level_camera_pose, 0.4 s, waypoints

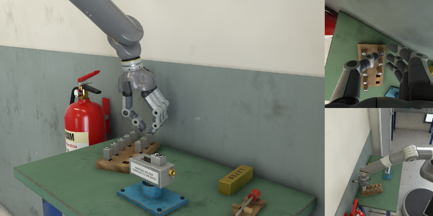R -53 292 1010, 19 98 8, 92 -15 -36, 22, tips 0 -13 176, 30 34 178, 0 33 178, -30 34 178. Camera 377, 0 23 97, 100 0 0
R487573502519598508592485464022t500500500i500500500m500500500r500500500

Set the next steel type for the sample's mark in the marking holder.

R487580502519598508592485464022i500501501r500501501
